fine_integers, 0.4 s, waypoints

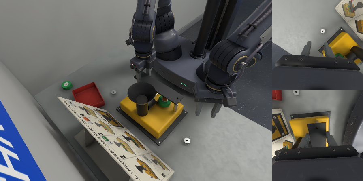R 337 -72 168, 0 0 -100, -100 -1 0, 53. L 343 229 191, 11 8 -99, 59 -80 0, 42. Base. Camera 710 280 676, -44 -48 -76, -70 71 -5
33685,-7160,16775,22360,-22064,52,5310,34338,22943,19062,-29365,-9677,-2008,4205,0,0,0

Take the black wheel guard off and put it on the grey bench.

33301,-19219,18220,22339,-22073,11,4358,33215,8072,18195,-29378,-9663,-2007,4205,10,17,3
